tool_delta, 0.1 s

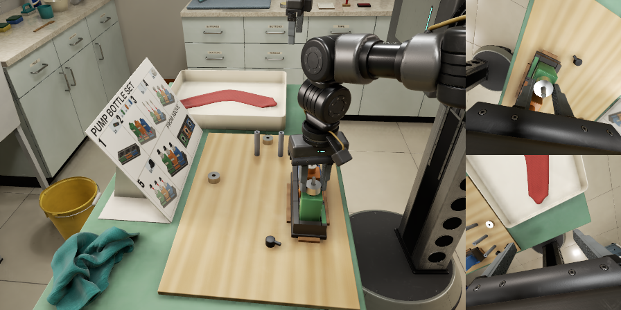R 190 394 1203, 0 100 0, 34 0 94, 110. L 154 527 605, -1 100 0, -100 -1 -8, 34. Camera 668, -2 59 81, 100 4 0

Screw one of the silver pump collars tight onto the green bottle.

L500499500500500501494
